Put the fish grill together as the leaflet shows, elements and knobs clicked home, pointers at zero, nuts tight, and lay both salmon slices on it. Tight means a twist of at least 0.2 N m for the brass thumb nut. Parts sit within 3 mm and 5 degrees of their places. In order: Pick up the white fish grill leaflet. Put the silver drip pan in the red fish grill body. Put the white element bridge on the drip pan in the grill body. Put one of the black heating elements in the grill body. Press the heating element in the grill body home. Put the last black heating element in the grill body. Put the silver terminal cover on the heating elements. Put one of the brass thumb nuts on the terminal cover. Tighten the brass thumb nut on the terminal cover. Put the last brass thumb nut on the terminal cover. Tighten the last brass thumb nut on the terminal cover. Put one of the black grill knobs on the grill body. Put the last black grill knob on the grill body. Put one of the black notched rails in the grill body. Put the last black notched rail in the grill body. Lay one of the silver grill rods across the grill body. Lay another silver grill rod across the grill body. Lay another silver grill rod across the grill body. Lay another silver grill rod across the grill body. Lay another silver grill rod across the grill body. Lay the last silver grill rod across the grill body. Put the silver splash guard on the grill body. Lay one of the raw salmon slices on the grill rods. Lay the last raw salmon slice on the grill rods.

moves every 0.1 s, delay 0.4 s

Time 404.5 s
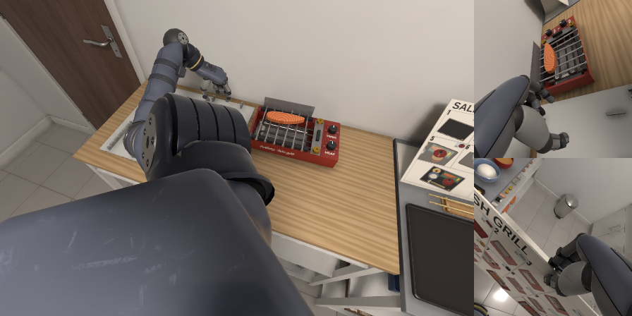C556 R619581169481598509589521460000t515539624i521554625m504550626r488547621l473550609e554507116 L485633401500600500400500501036t515489624i515418625m506457574r490460566l478461559e446606331 E573556

B499500494
B496500484
B493500472
R498499498 L500499499 B491500463
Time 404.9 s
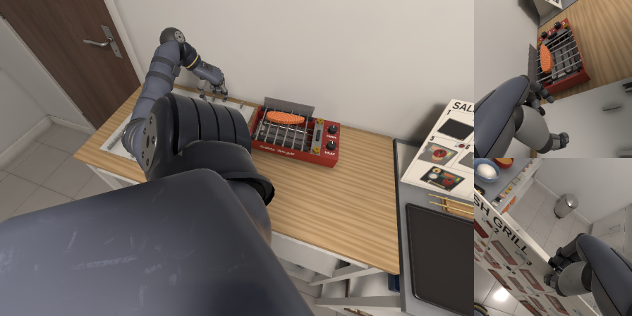C556 R619582169481598509589521460000t515539624i521554625m504550626r488547621l473550609e553507116 L483633400500600500400500504036t515489624i515418625m506457574r490460566l478461559e445605331 E573556

B490501455
R499499498 B488501446
Rm501494497 L501500500 B486501439
B484501434
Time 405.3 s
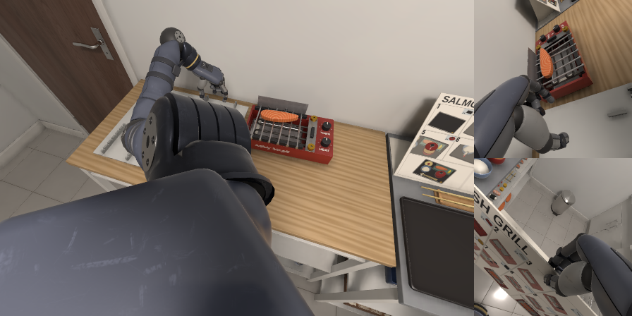C556 R619582169481598508589521460000t515539624i521554625m504551626r487547621l473550609e553507116 L482634400500600500400500504036t515489624i515418625m506457574r490460566l478461559e445605331 E573556

R498498500 B484501430
B484501427
B483501425
R500499500 B483501426
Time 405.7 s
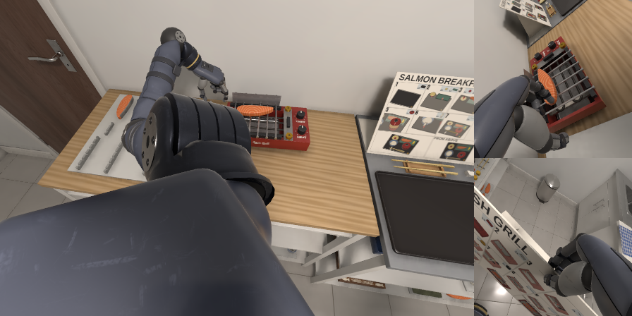C556 R619582168481598508589521460000t515539624i521554625m504550626r488547621l473550609e553507116 L483633400500600500400500504036t515489624i515418625m506457574r490460566l478461559e445605331 E573556

B485501429
B486501433
B487501438
B488501446
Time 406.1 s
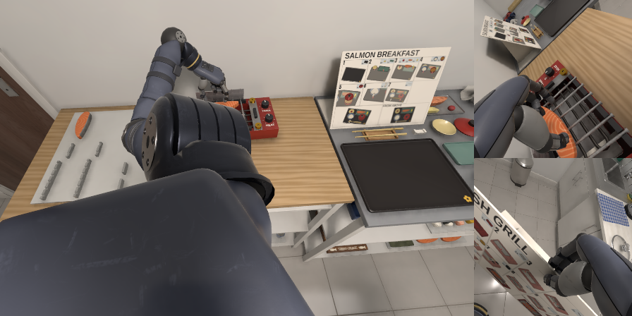C556 R619582168481598509589521460000t515539624i521554625m504550626r488547621l473550609e553507116 L483633401500600500400500504036t515489624i515418625m506457574r490460566l478461559e446605331 E573556

R500499502 B491501455
Rt499517493r501499500 L499500501 B493501465
B495501474
B498501485
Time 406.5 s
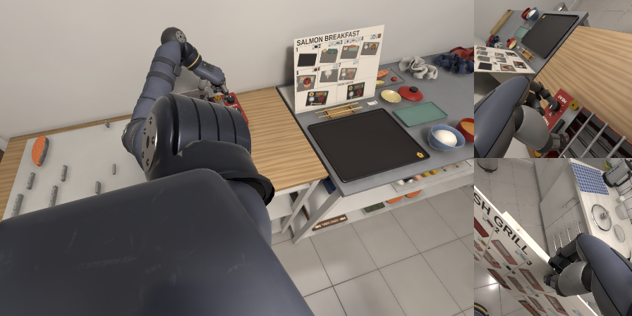C556 R619582168481598509589521460000t515539624i521554625m504550626r488547621l473550609e553507116 L483633401500600500400500504036t515489624i515418625m506457574r490460566l478461559e446605331 E573556

R501499502 L498500500 B498501495
Rr499500500 B491501498
R500499500 B481501500
L497499499500500500500 B471501506
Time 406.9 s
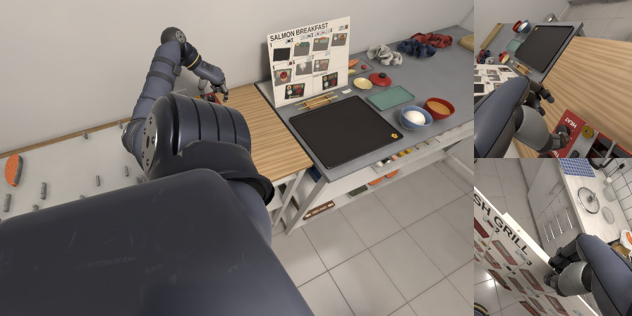C556 R619582169481598509589521460000t515539624i521554625m504550626r488547621l473550609e553507116 L483633401500600500400500504036t515489624i515418625m506457574r490460566l478461559e446605332 E573556

Ri500491496m500493496r501497499 L495499498 B462500512
B454499515
B447499515
Rm501495497r500499500 B442499513
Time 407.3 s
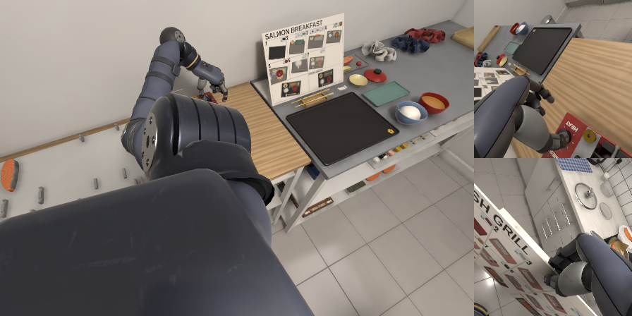C556 R618582169480598508589521460000t515539624i521554625m504551626r487548622l473550609e552507115 L482633400500600500400500504036t515488624i515418625m506457574r490460566l478461559e444605330 E572556

B437498512
B434498512
Rm500494497r501497498 B433498510
B433498509
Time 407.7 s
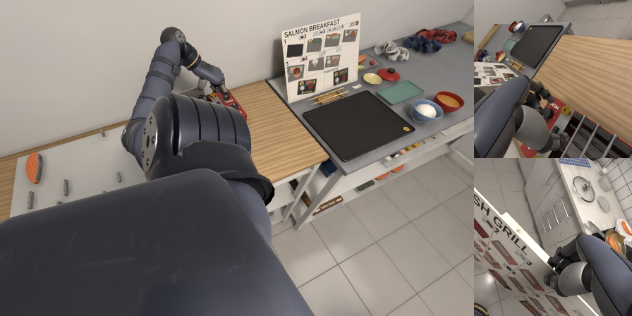C556 R619582169481598508589521460000t515539624i522554625m503550626r488547621l473550609e553507116 L482633400500600500400500504036t515489624i515418625m506457574r490460566l478461559e445605331 E573556

B435497508
Rr500499499 B439498506
B444498503
B450498502
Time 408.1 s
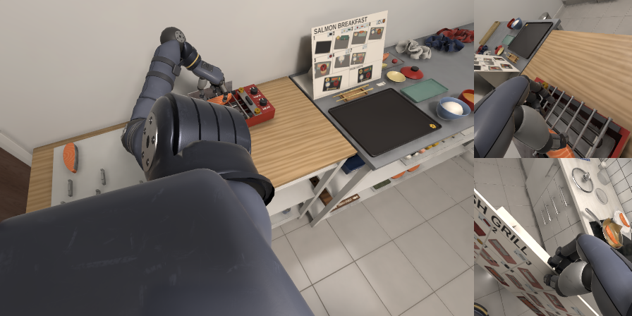C556 R619582169481598509589521460000t515539624i522553625m504551626r488547622l473550609e554507116 L483633401500600500400500504036t515489624i515418625m506457574r490460566l478461559e446605331 E573556

B457498501
B465498499
B475498498
B485499497
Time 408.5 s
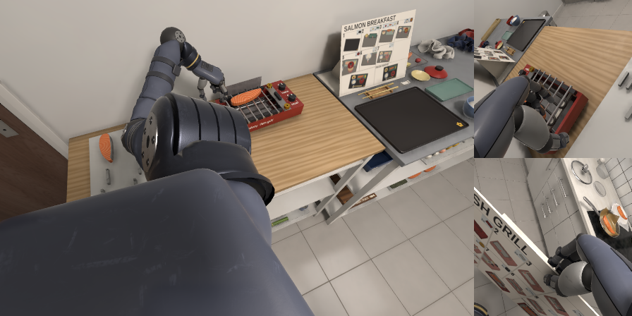C556 R619581169481598508589521460000t515539624i522554625m503550626r488547621l473550609e554507116 L483633400500600500400500504036t515489624i515418625m506457574r490460566l478461559e446605331 E573556

B494499498
B499499508
B501499523
L499500501 B501498539
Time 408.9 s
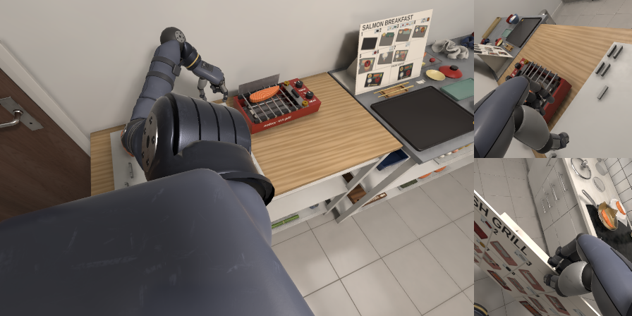C556 R619581169481598509589521460000t515539624i522554625m503550626r488547621l473550609e555507116 L483633401500600500400500504036t515489624i515418625m506457574r490460566l478461559e447605332 E573556

R498498502 B500498552
R498498503 L496501500 B500498561
B500498567
B500498571
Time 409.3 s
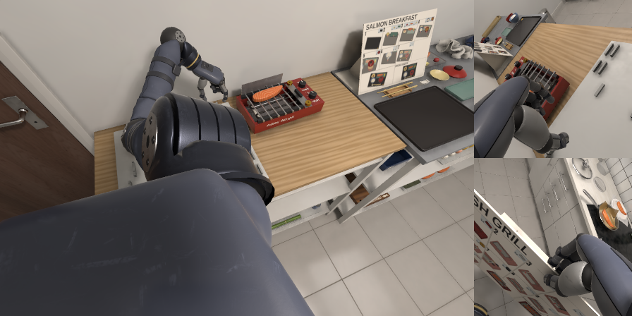C556 R619582169481598509589521460000t515539624i522554625m503550626r488547621l473550609e553507116 L482633401500600500400500504036t515488624i515418625m506457574r490460566l478461559e445605332 E573556

B500498572
B501498570
B501498565
B501498557
